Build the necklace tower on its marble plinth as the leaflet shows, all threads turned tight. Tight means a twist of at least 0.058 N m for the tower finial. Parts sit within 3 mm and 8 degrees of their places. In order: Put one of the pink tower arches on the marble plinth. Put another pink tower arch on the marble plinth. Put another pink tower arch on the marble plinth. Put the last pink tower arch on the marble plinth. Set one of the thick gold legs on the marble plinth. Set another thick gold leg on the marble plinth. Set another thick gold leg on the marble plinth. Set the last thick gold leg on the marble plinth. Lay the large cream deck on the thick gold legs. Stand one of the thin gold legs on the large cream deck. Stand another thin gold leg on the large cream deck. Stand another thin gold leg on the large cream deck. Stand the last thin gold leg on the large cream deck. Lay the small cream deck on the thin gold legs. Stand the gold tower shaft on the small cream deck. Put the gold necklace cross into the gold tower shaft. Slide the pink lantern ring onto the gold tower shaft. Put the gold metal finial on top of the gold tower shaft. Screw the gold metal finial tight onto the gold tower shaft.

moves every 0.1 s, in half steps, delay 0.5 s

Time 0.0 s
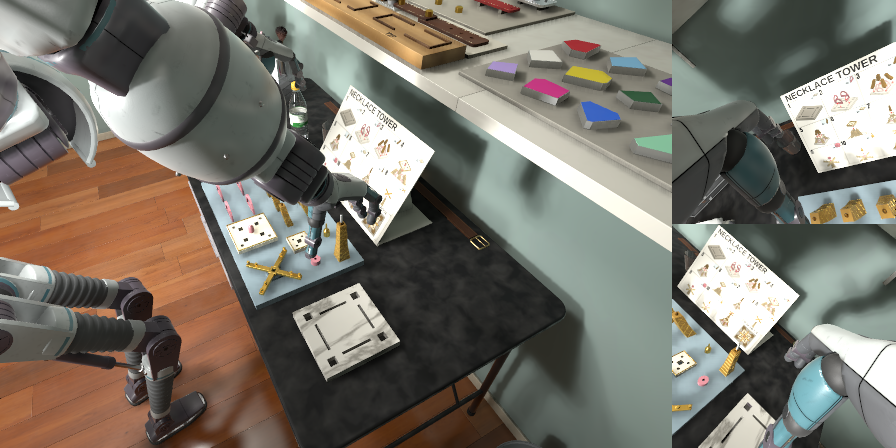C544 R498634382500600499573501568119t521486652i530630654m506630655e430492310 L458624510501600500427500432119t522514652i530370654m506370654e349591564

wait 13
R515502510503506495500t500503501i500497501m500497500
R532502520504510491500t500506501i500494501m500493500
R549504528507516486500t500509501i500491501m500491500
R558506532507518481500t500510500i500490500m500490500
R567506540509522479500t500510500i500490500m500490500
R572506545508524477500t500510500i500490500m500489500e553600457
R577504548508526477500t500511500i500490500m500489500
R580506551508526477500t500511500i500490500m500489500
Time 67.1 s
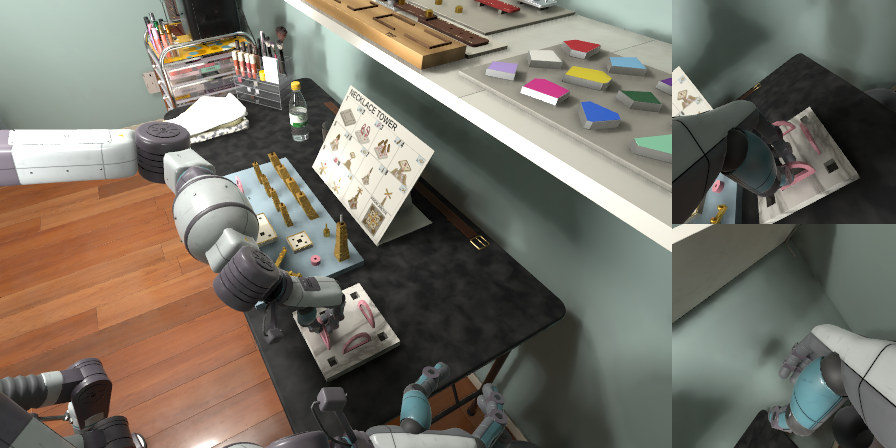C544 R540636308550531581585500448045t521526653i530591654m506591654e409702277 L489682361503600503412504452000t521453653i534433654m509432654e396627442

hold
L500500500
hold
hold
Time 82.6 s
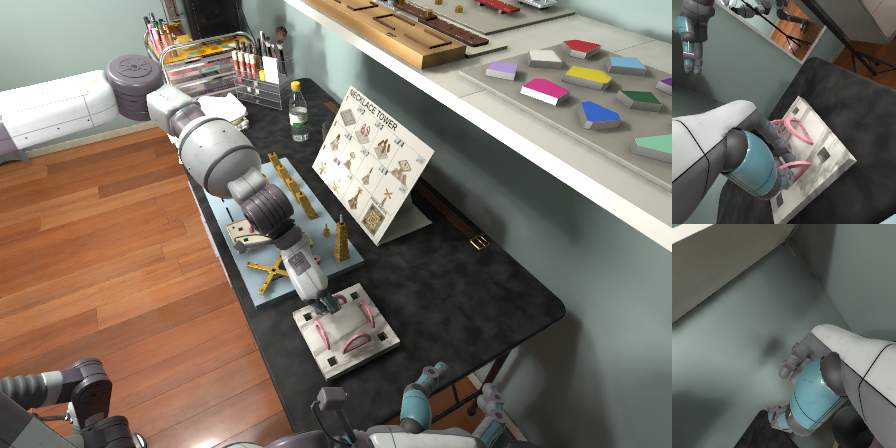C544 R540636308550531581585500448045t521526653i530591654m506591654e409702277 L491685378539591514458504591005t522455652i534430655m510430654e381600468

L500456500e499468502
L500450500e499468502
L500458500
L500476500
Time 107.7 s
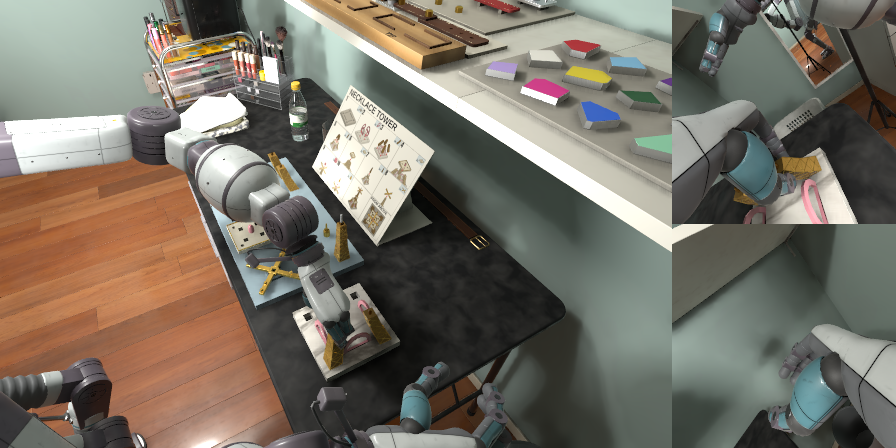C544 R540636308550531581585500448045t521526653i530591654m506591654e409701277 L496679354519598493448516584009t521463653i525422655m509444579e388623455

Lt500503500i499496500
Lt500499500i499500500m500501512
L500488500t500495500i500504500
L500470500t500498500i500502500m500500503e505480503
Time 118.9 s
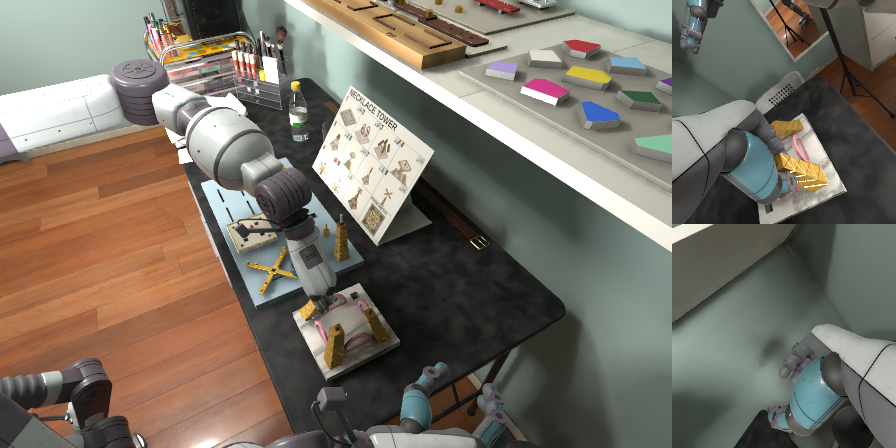C544 R540636308550531581585500448045t521526653i530591654m506591654e409701277 L486676372507599515448491585007t523461653i525424655m509444579e387599462

L500510500
L500508500
hold
L500500500
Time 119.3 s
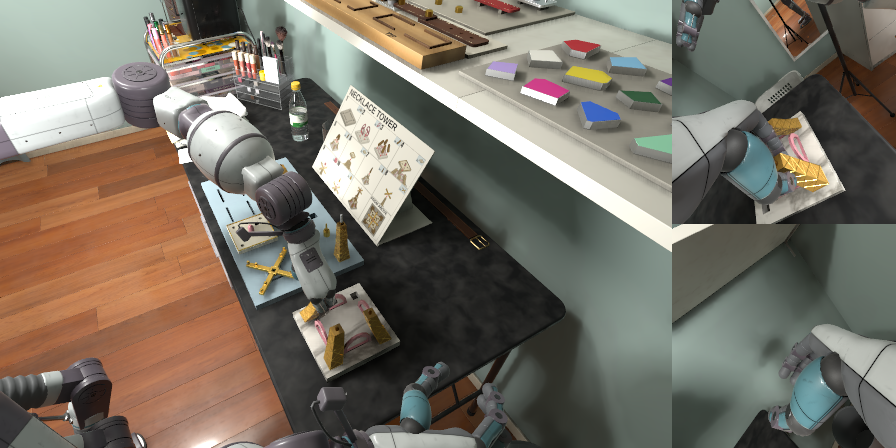C544 R540636308550531581585500448045t521526653i530591654m506591654e409701277 L486679372507599515448491585007t523461653i525424655m509444579e387601461

hold
hold
hold
hold
hold
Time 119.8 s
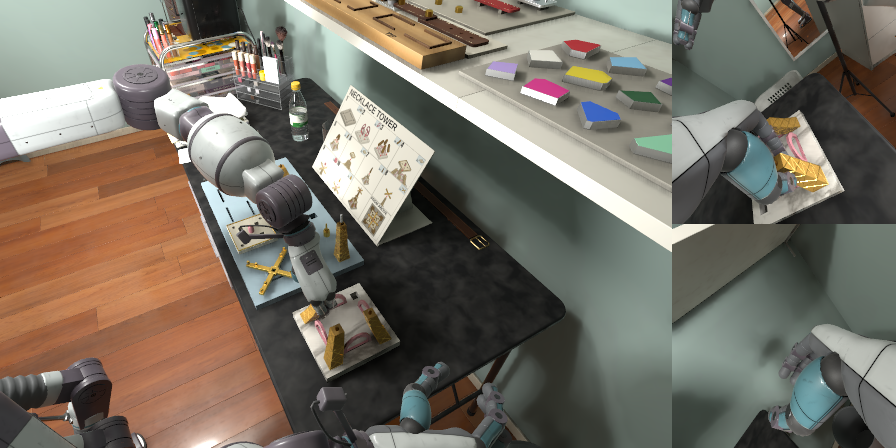C544 R540636308550531581585500448045t521526653i530591654m506591654e409701277 L486680372507599515448491585007t523461653i525424655m509444579e387602461

Lt502489497i501511497
Lt501500500i500501500
Lt500501500i500499500
hold
Lt500500499i500499500
Lt500501500
Lt500504500i499495500m500500501
Lt500506500i499493499m500501506
Lt499504500i499495499m500500507
Li499498500m500500507
L500490500t499496501i499503501m500501509
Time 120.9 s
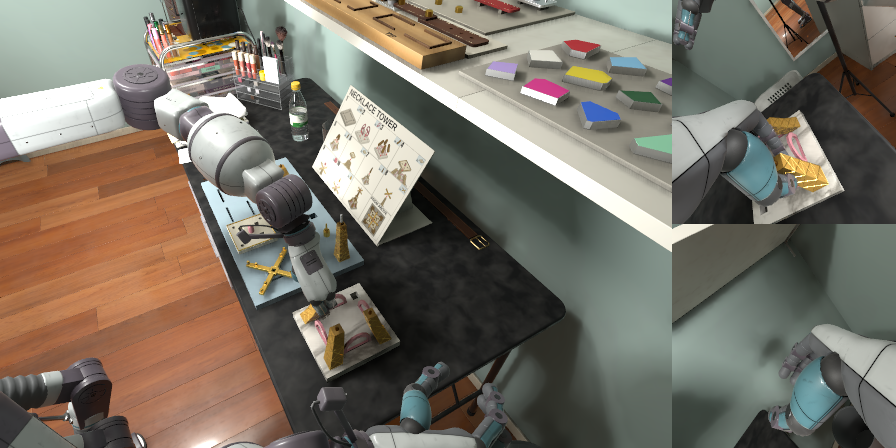C544 R540636308550531581585500448045t521526653i530591654m506591654e409701277 L486680372507599515448491585011t523464653i524421655m509444579e387602461

L500472500
L499448502t500502500i500498500
L497430505t500504500e492458510
L493426527501500498500
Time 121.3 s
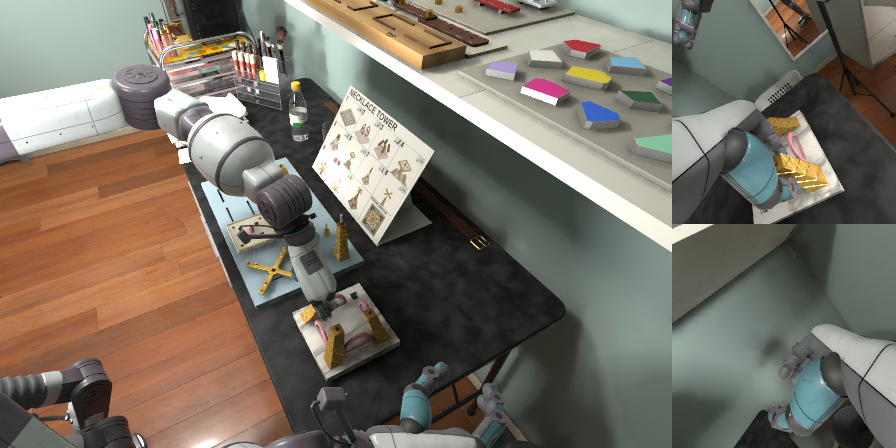C544 R540636308550531581585500448045t521526653i530591654m506591654e409701277 L486680372507599515448491585019t522469653i523415654m509444586e387602461

L483436560500500494500
L472462595499500490500
L467478615499500488500e419496576
L465490623501500487500e409500576
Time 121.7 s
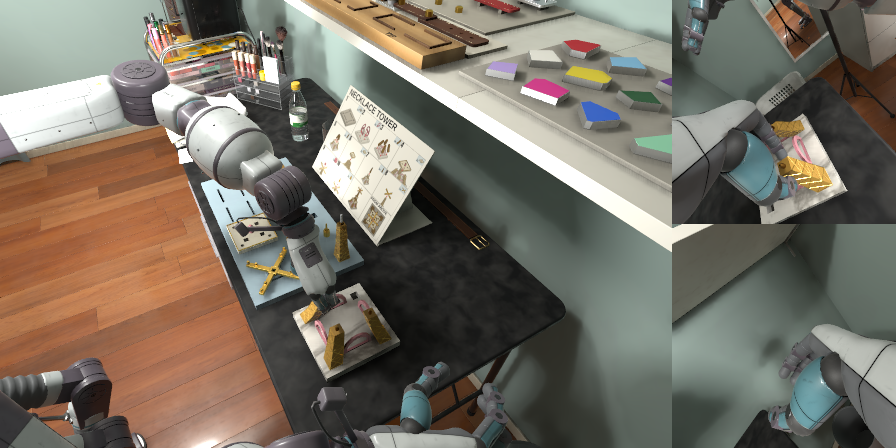C544 R540636308550531581585500448045t521526653i530591654m506591654e409701277 L486673373507599515448491585016t522467653i523416655m509446593e387600462

L463498624501500487500e405506571
L463502624501500487500e402514566
L464504626501500489500e406518557
L464502626501500489500e406522550
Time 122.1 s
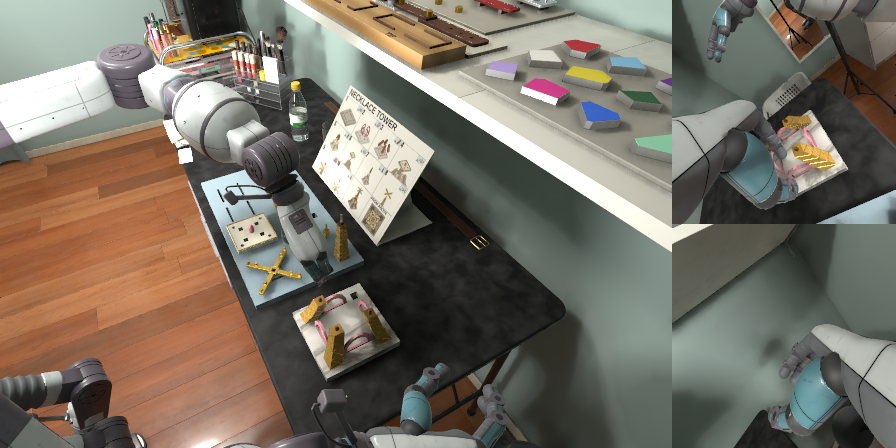C544 R540636308549531581585500448045t521526653i530591654m506591654e409701277 L482662389514598515447494585019t521470653i523414655m509446593e375594474

L464502626501502487500e401518547
L463504624501502487500e405522540
L466502625501500487500e409522533
L465502623501500487500e410522528
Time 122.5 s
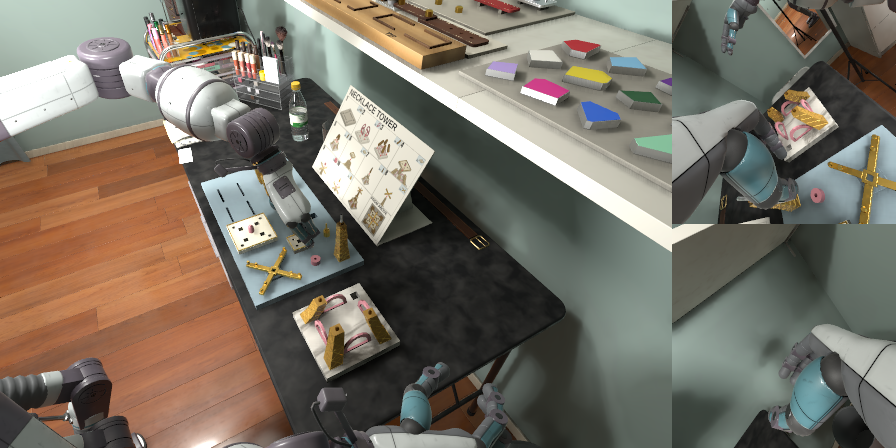C544 R540636308549531581585500448045t521526653i530591654m506591654e409701277 L476661411522596516447498585020t522470653i523414655m509446593e360595485

L464502626501500487500e411524524
L463506624501500487500e414528519
L466502625501500487500e423524515
L465506623501500487500e430524511
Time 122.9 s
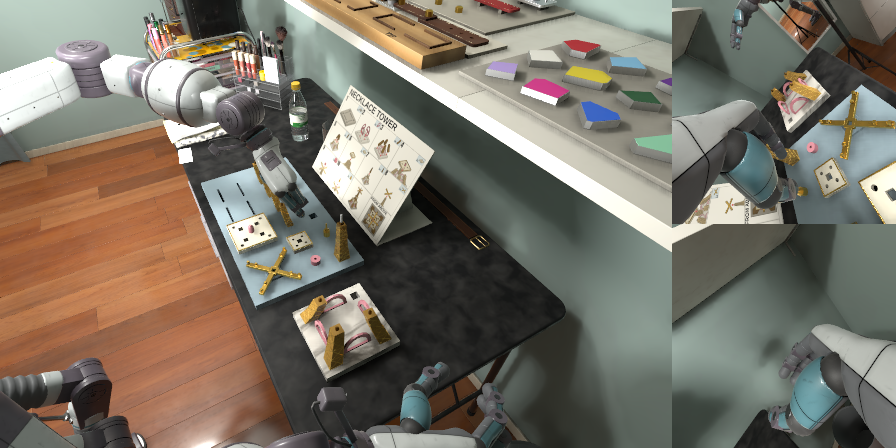C544 R540636308549531581585500448045t521526653i530591654m506591654e409701277 L469662436531594516448503585020t522470653i523414655m509446593e340599495

L466506625503500487500e436526507
L466514619503500487500e443532503
L468526610501500487500e454536500
L475538585500500492500e470532498
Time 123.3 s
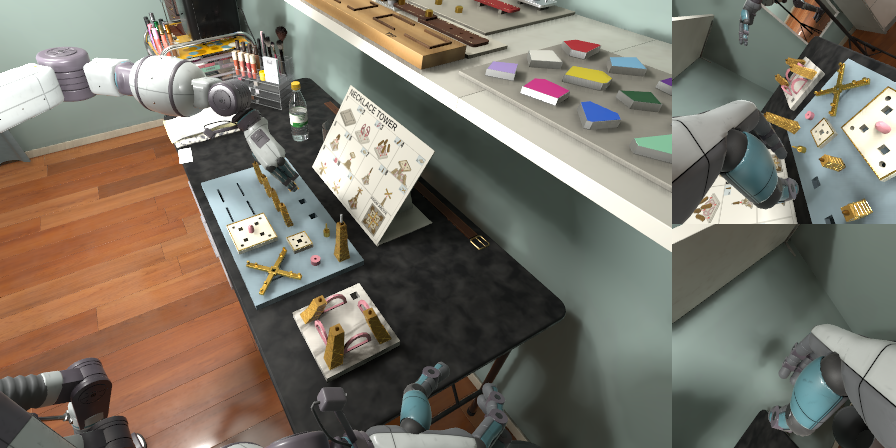C544 R540636308549531581585500448045t521526653i530591654m506591654e409701277 L462662465540590516449508585020t522470653i523414655m509446593e319605501

L487542551501500496500
L496534522
L498518507502498499500
hold
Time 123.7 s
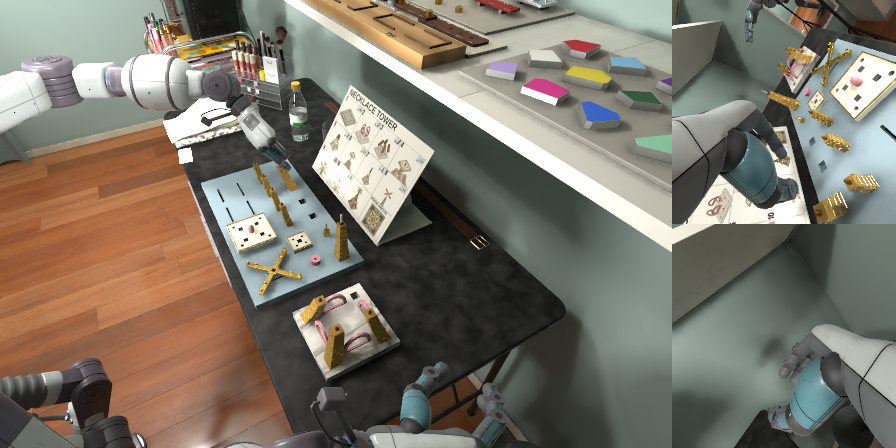C544 R540636308550531581585500448045t521526653i530591654m506591654e409701277 L455665489548586516450512586020t522470653i523414655m509446593e307612502

hold
hold
L502520499500502500500
L502538499500504500500t500498500i500502500
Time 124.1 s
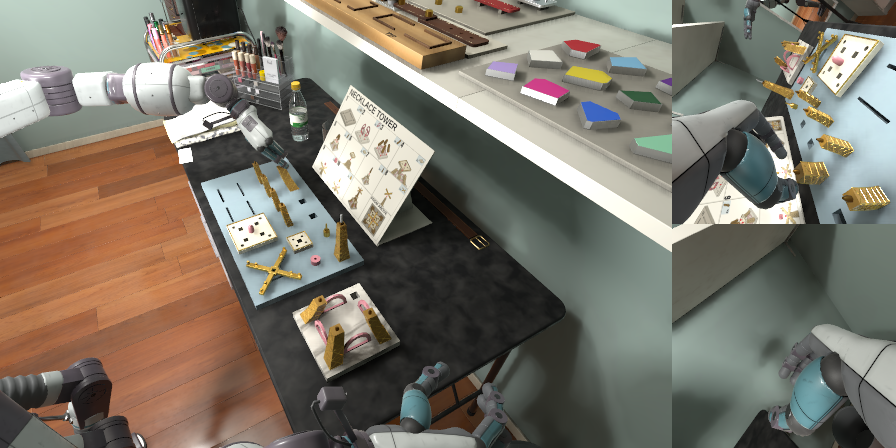C544 R540636308550531581585500448045t521526653i530591654m506591654e409701277 L454671496550585516450513586020t522470653i523414655m509446593e305616501

L500552500t500495499i500504499
L500546500t500498500i500502500
L500530500
hold
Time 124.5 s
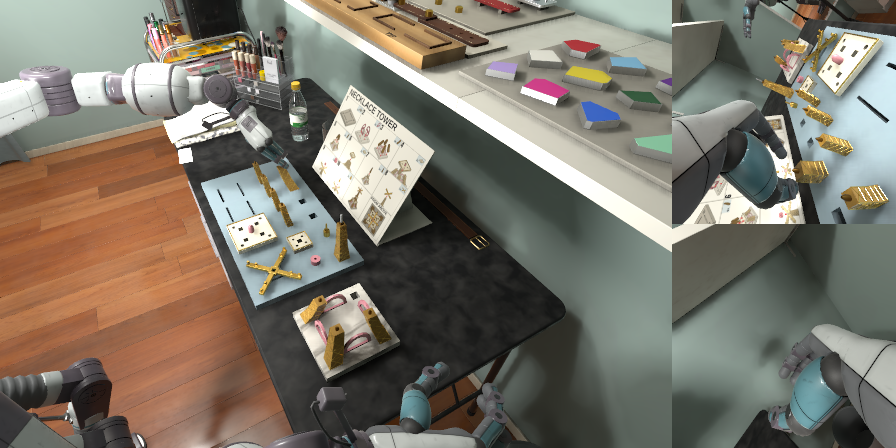C544 R540636308550531581585500448045t521526653i530591654m506591654e409701277 L453671496550585517450513586020t522470653i523414655m509446593e305616501

hold
L499500498t500499500i500502500
Lt500495500i500505500
Li500505500
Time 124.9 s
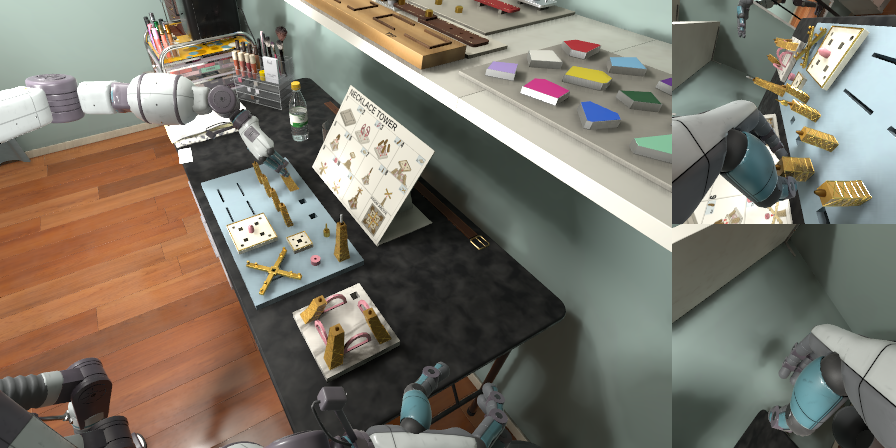C544 R540636308550531581585500448045t521526653i530591654m506591654e409701277 L453680496550585516451513586015t522467653i523416655m509446593e306621500

Lt500495500i501506500
Lt500495500i501506500
Lt500497499i501504499
Lt501488496i502512496m500500497
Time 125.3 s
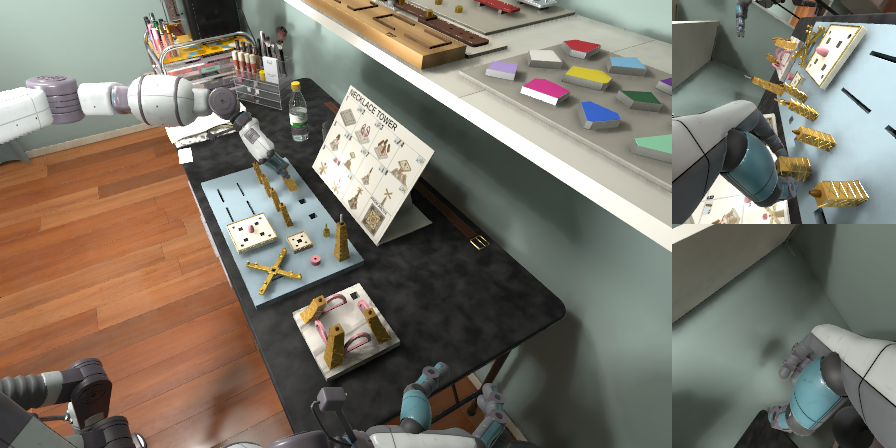C544 R540636308550531581585500448045t521526653i530591654m506591654e409701277 L454681496551585516451513586014t522466653i523418655m509446593e306621500

Lt502480493i503520493m500501496
Lt502477492i503522492m500500496
Lt502477493i504522492m500500496
Lt502478493m500500496
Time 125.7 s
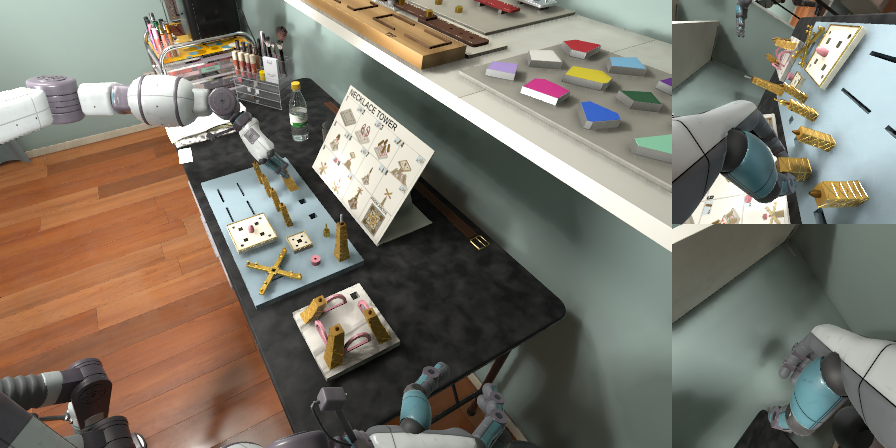C544 R540636308550531581585500448045t521526653i530591654m506591654e409701277 L454681496551585516451513586008t522463654i524422656m509446593e306621500

Lm500500496
Li503523492m500500496
hold
L500498500m500500496e501490502
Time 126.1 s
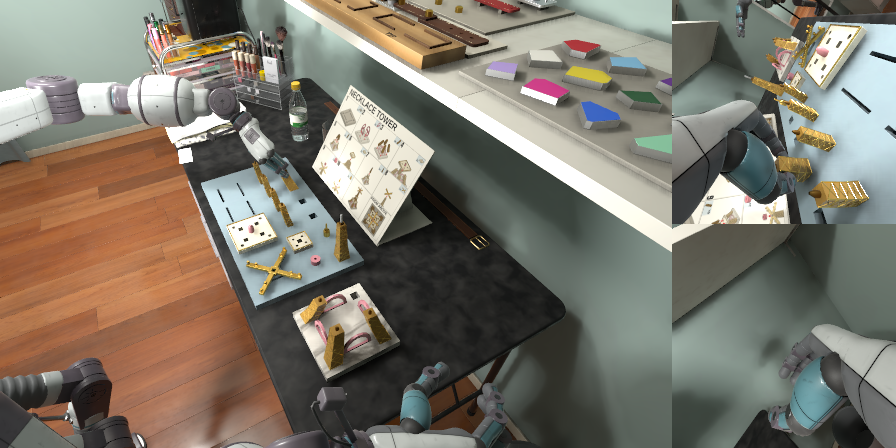C544 R540636308550531581585500448045t521526653i530591654m506591654e409701277 L454681496551585516451513586006t522461653i523423655m509446588e306621500

L500490500
L501480502
L500474500t503478493m500499498
L500460500
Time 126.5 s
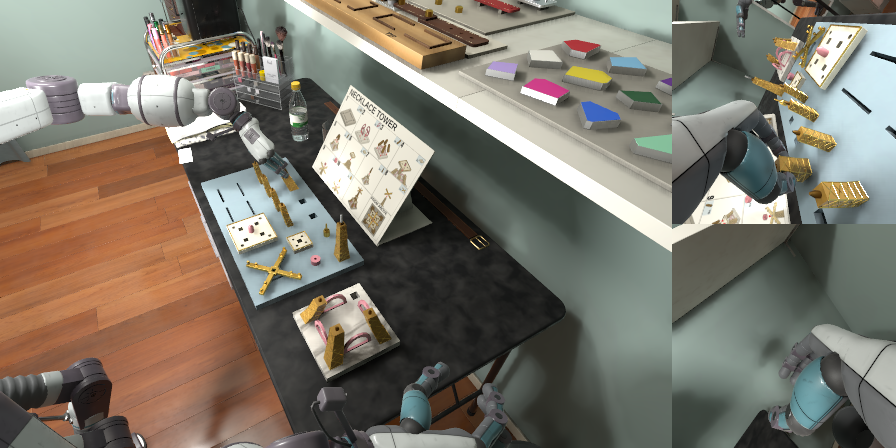C544 R540636308550531581585500448045t521526653i530591654m506591654e409701277 L454681496551585516451513586006t522461653i524423655m509446583e306621500

L499440498
L501414487500496500500e494454510
L504398468500490500500e489438511
L506402445500482500500
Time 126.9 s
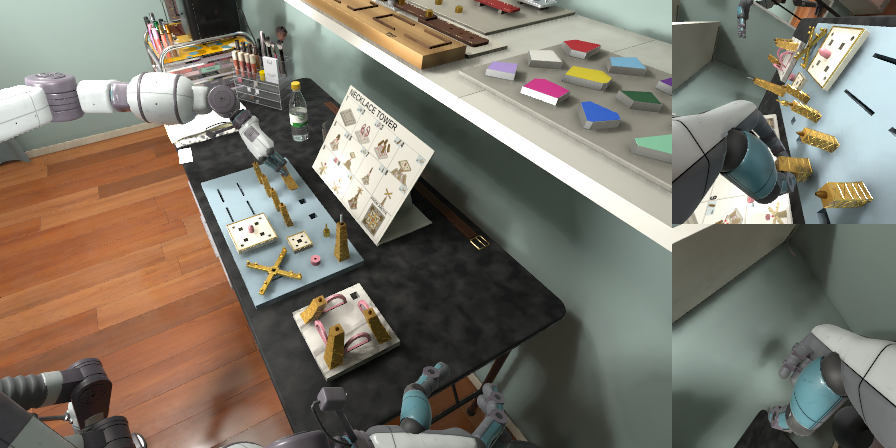C544 R540636308550531581585500448045t521526653i530591654m506591654e409701277 L454678496551585516451513586006t522461653i524423655m509445580e306619500

L508424423500474500500
L508452409500470500500
L510478406498468501500
L510496408498468501500
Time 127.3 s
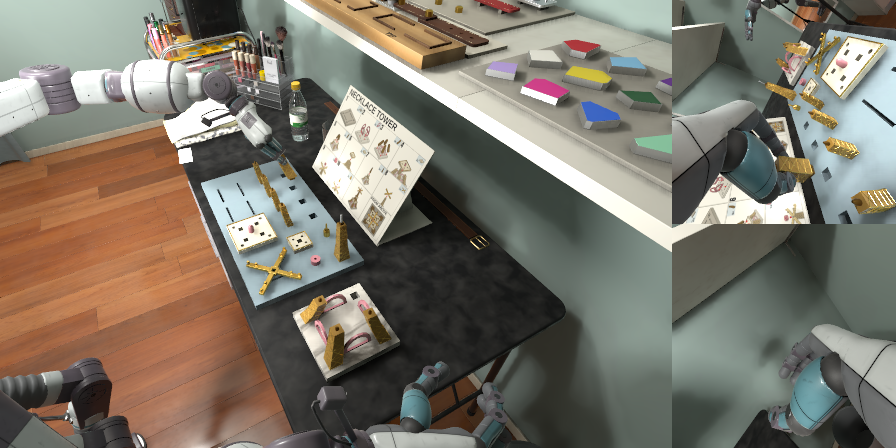C544 R540636309550531581585500448045t521526653i530591654m506591654e409701277 L454665494550585517450513585006t522461653i524423655m509445579e305615501

L512508408498470501500
L513510403500468500500
L516512398500466500500
L522514390499460498500e585544483
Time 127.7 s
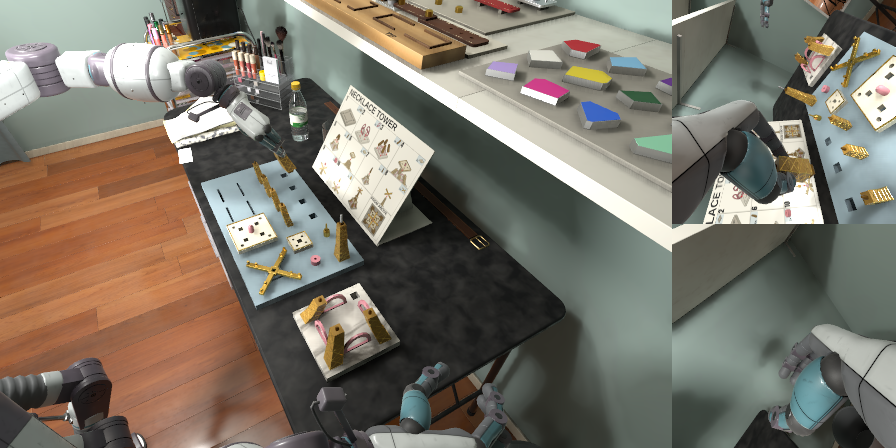C544 R540636308550531581585500448045t521526653i530591654m506591654e409701277 L455651477545585527433512573006t522461653i524423655m509445579e304600503

L530516382499456498500e614550471
L541516377502454499500e642552458
L550518377502454499500e659548443
L557518381502454499500e668540425
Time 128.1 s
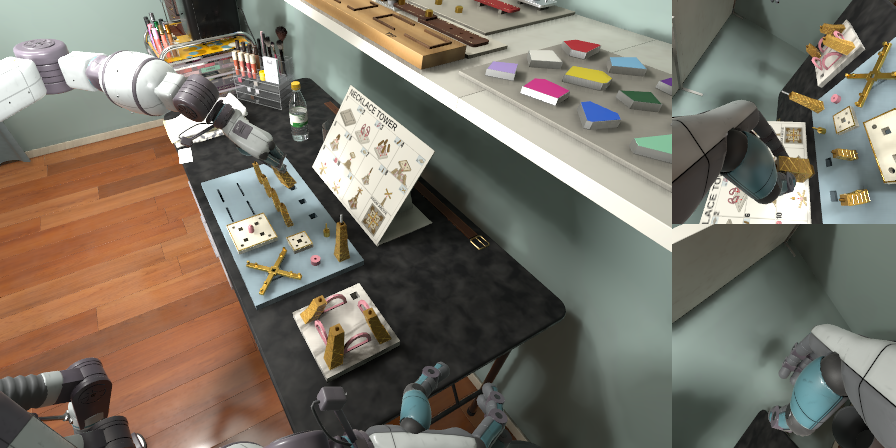C544 R540636308550531581585500448045t521526653i530591654m506591654e409701277 L457653461539585535420512559006t522461653i524423655m509445579e310600502

L564518385502452499500e672534408
L572518389502454499500e671530390
L578520392502454499500e662526378
L584520398502454501500e650522366
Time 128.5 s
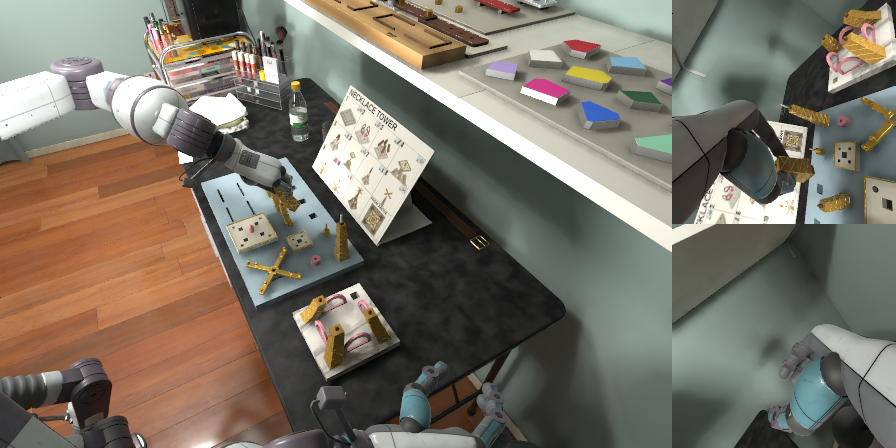C544 R540636308550531581585500448045t521526653i530591654m506591654e409701277 L464656435526585545405513529006t522461653i524423655m509445579e339612494

L589518401502454501500e639518355
L592520405500456500500e624516346
L593524407502458499500e608514340
L585532415502460499500e588514344
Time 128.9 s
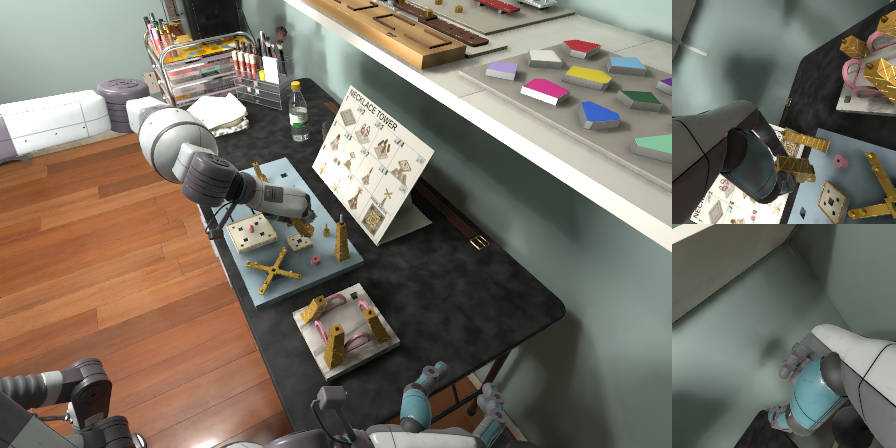C544 R540636308550531581585500448045t521526653i530591654m506591654e409701277 L475659415512586550401513502006t522461653i524423655m509445579e363617480

L575542424502464499500e569516351
L552546447502474499500e543516389
L529544469502486499500
L510534491
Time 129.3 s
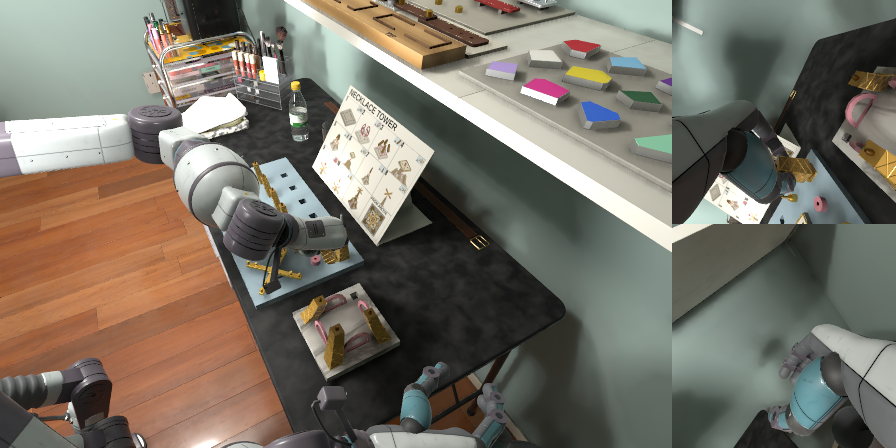C544 R540636308550531581585500448045t521526653i530591654m506591654e409701277 L492663396496586551405513471006t522461653i524423655m509445579e391621452

Lt504478493
L501504502
hold
hold
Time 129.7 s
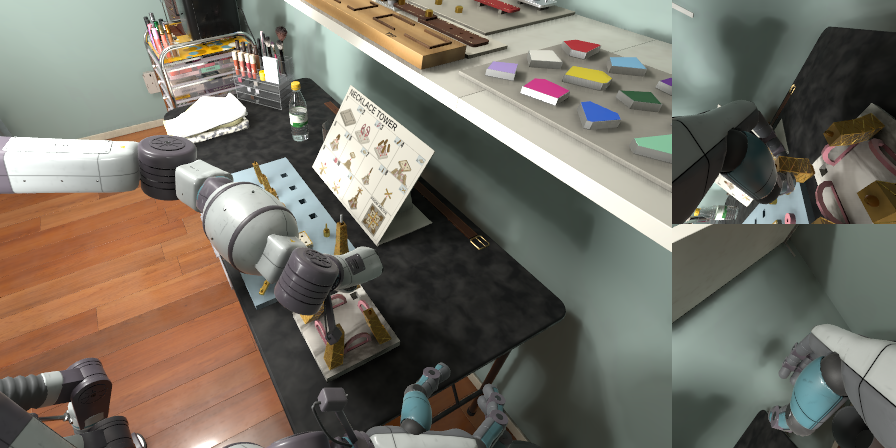C544 R540636308550531581585500448045t521526653i530591654m506591654e409701277 L505672381484585550414513450006t522461653i524423655m509445579e406624420

L500500500499500498500
L499502502502500493500
L497506503504500491500
L497510503
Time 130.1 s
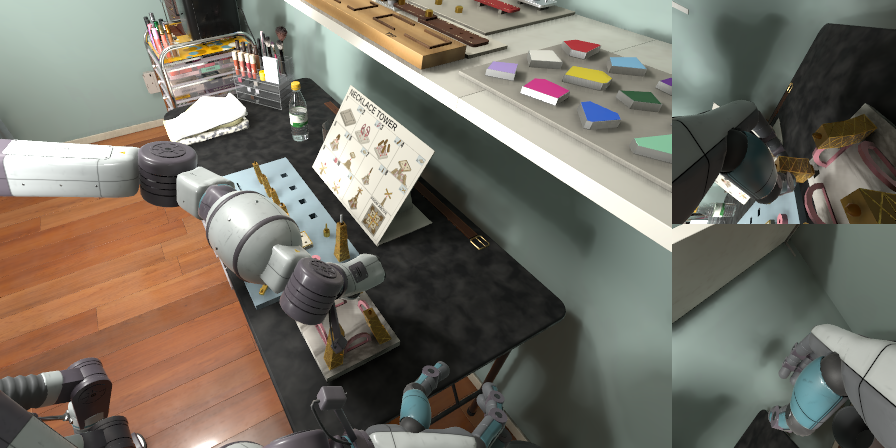C544 R540636308550531581585500448045t521526653i530591654m506591654e409701277 L505674381484585550414513450006t522461653i524423655m509445579e406626420

L498512501
L500512500
L500512500
L500510500
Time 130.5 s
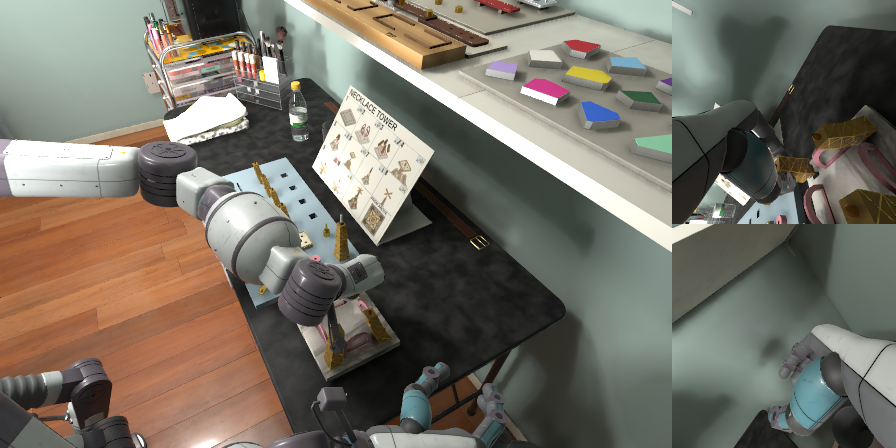C544 R540636308550531581585500448045t521526653i530591654m506591654e409701277 L505674381487585551415517450006t522461653i524423655m509445579e406626421

L500512500
L500512500
L500512500
L500510500
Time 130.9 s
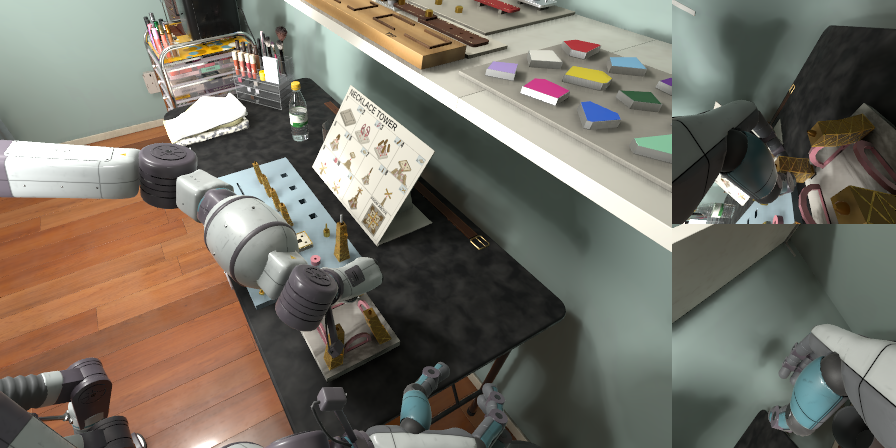C544 R540636308550531581585500448045t521526653i530591654m506591654e409701277 L505676382488585551415518450006t522461653i524423655m509445579e405627421

L500508500
L500506500
hold
hold
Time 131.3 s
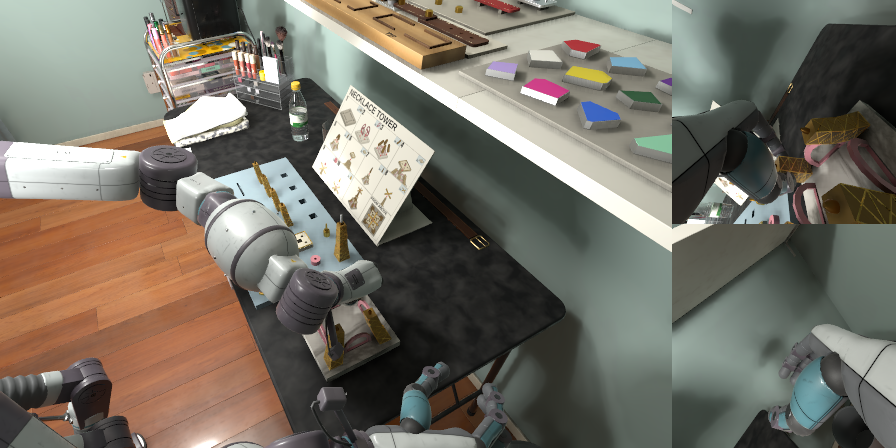C544 R540636308550531581585500448045t521526653i530591654m506591654e409701277 L505679382488585551415518450006t522461653i524423655m509445579e405629420

L500500500
hold
hold
hold
hold
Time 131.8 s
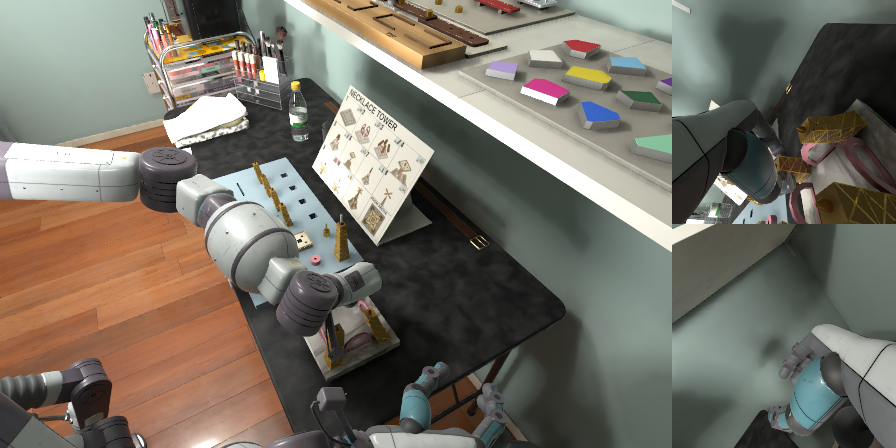C544 R540636308550531581585500448045t521526653i530591654m506591654e409701277 L505680381488585551415518450006t522461653i524423655m509445579e405630420

hold
Lt503488497i502513496
Lt500499500i500501500
Lt500501500i500499500
hold
Lt500501500i500500499
Li500499500
Lt500504500i499496500
Lt500506500i499494500m500501506
Lt500504500i499496500m500502509
Lm500502509
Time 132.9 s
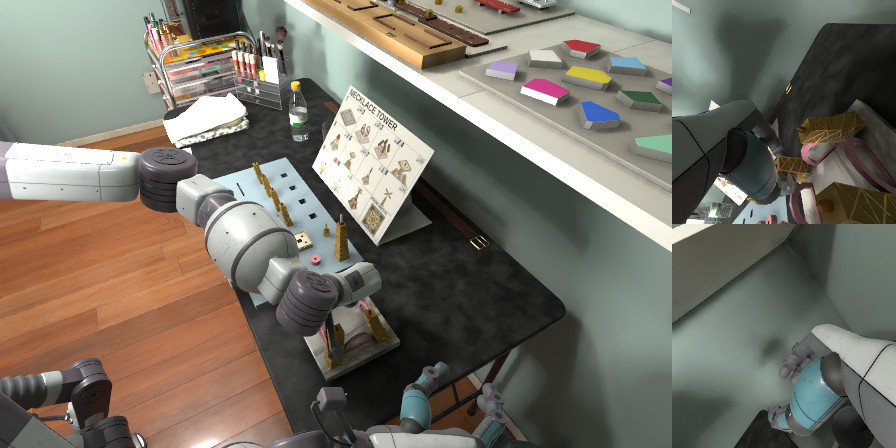C544 R540636308550531581585500448045t521526653i530591654m506591654e409701277 L505680381488585551415518450010t522463653i524421655m509445579e405630420

L500492500t500495500i500504500m500500509
L500474500t500494500i501506500
L499450502t500501500i500500499m500499503
L495430505i500497500
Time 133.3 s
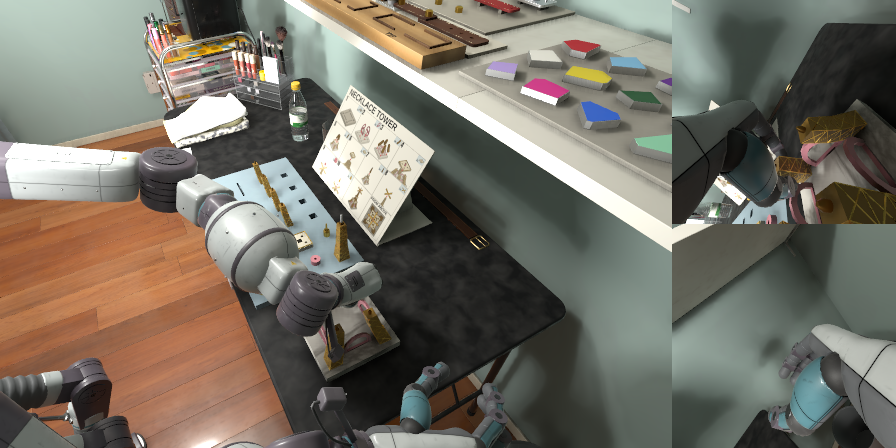C544 R540636308550531581585500448045t521526653i530591654m506591654e409701277 L505680381488585551415518450016t521467653i523416655m509446582e405630420

L480428518496502499500e497454544
L455444541489502499500e478448587
L429466567484502496500e457446624
L408488583478502496500e430474641
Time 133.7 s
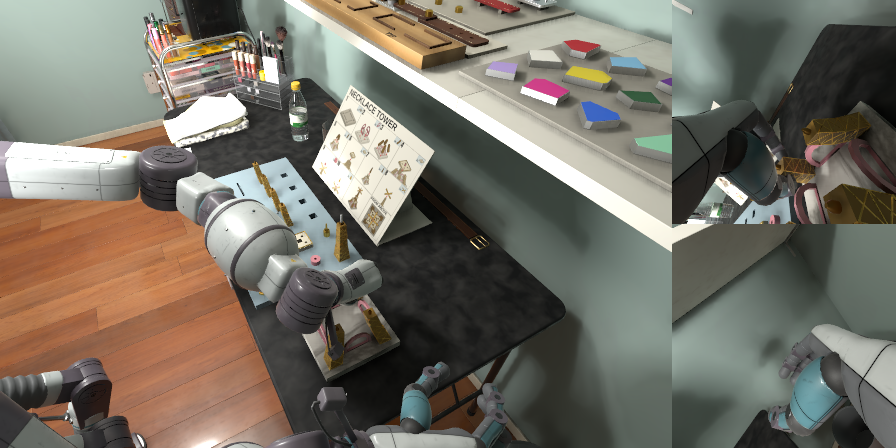C544 R540636308550531581585500448045t521526653i530591654m506591654e409701277 L505677381488585551415518450010t522464653i523420655m509446592e405629420

L398500590476502496500e410504642
L394510591475504499500e393528634
L394514591475504499500e383534625
L396514592475502499500e374532617
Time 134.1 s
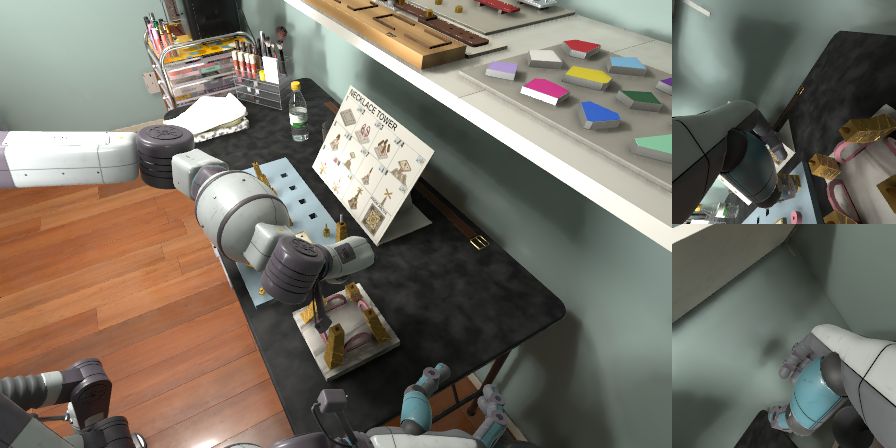C544 R540636308549531581585500448045t521526653i530591654m506591654e409701277 L499664386490587548415517451016t521468653i523416655m509446592e404621429

L396516592477502498500e365530607
L396516592477502498500e355528599
L396518590476504496500e344524590
L396520590474502497500e337520579
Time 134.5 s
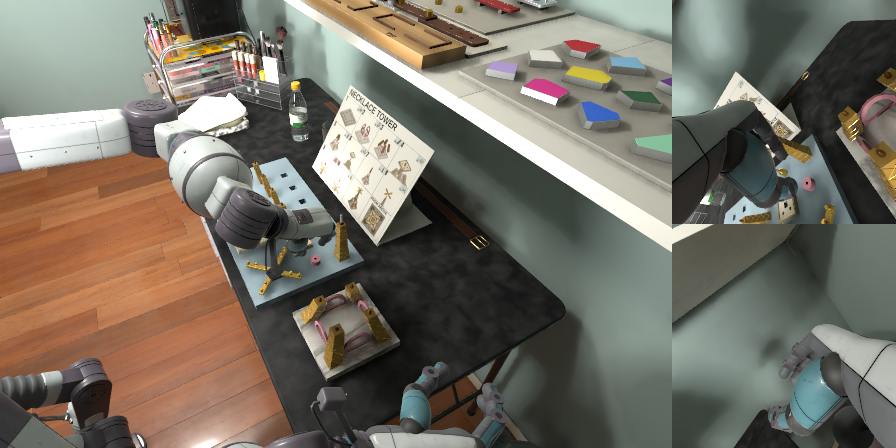C544 R540636308549531581585500448045t521526653i530591654m506591654e409701277 L480665403494594534414512451016t521468653i523416655m509446592e387620457

L401526587477502498500e336530561
L411536578479502499500e346534544
L431546560483502498500e373528528
L459546538489502499500
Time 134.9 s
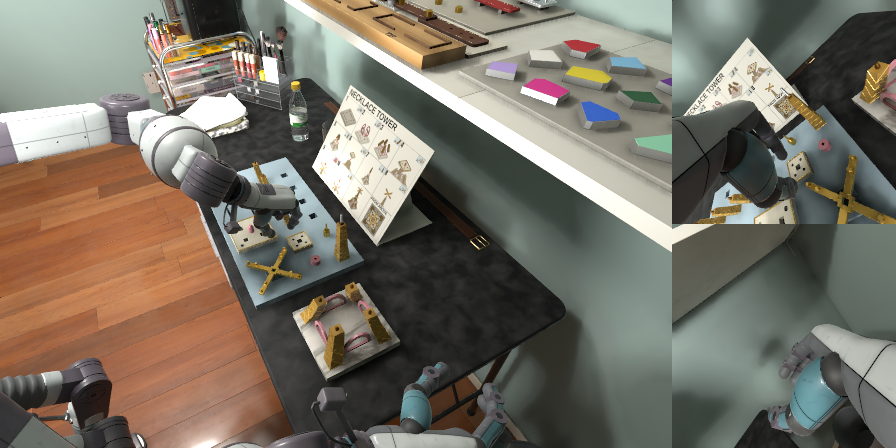C544 R540636308549531581585500448045t521526653i530591654m506591654e409701277 L457668423498599516413506452016t521468653i523416655m509446592e353627484

L482536517
L495520505498500501500
hold
L500500500
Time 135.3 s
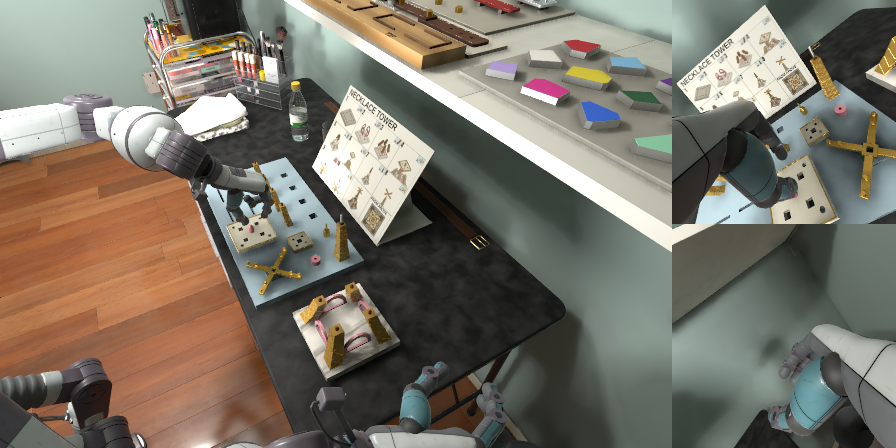C544 R540636308549531581585500448045t521526653i530591654m506591654e409701277 L440674438500600502412501453016t521468653i523416655m509446592e323632494

hold
hold
L500512500
L500524500t500498500i500502500
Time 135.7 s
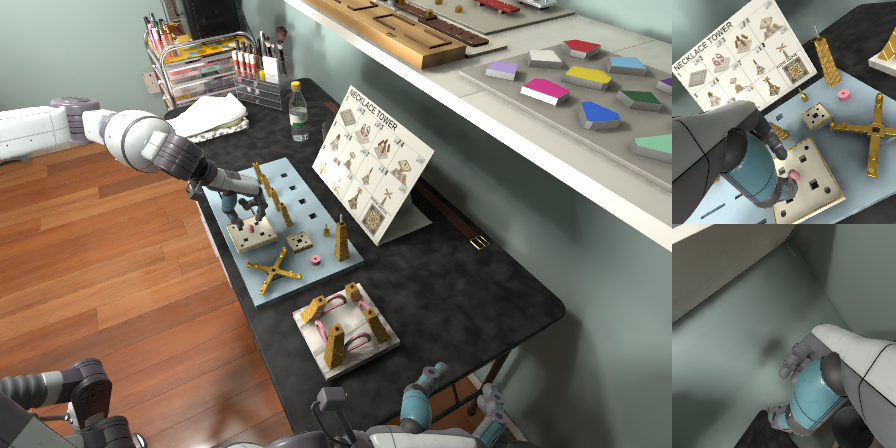C544 R540636308550531581585500448045t521526653i530591654m506591654e409701277 L437679441501600499412500453016t521468653i523416655m509446592e317634494

L500534500t500499500i500501500
L500532500t500495499i500505499
L500524500t500499500i500502500
Lt500499500
Lt501494499i501506499m500500498
Lt500499500i500502500m499500500
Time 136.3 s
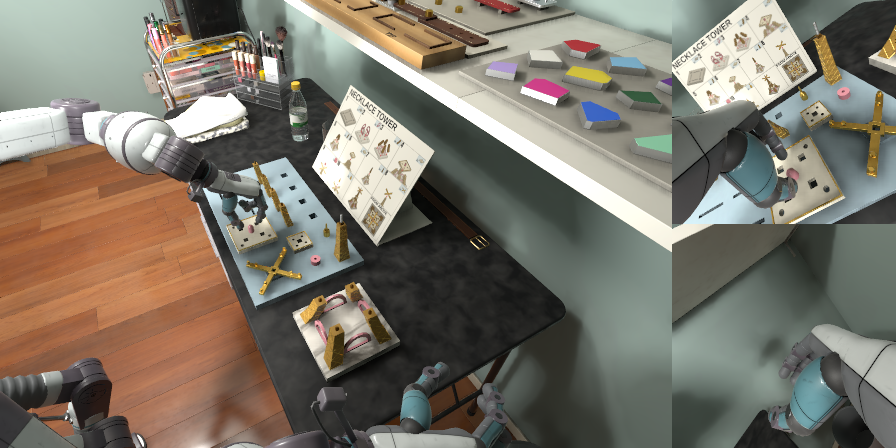C544 R540636308550531581585500448045t521526653i530591654m506591654e409701277 L437682441500600500412500453016t521468653i523416655m509446592e317635494

Lt500497500i501504500
Li500502501
Lt499497500i500504500
Lt499497500i500505500
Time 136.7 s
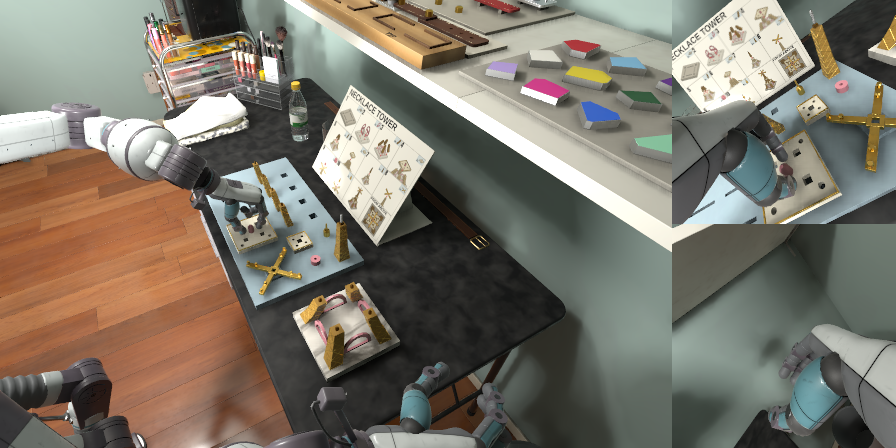C544 R540636308550531581585500448045t521526653i530591654m506591654e409701277 L437686441501600499412500453012t521465653i523419655m509446592e316638493

Lt500497501i501505500
Lt501500500i500502499
Lt501494498i501507497m500500498
Lt501487496i502513495m501500496
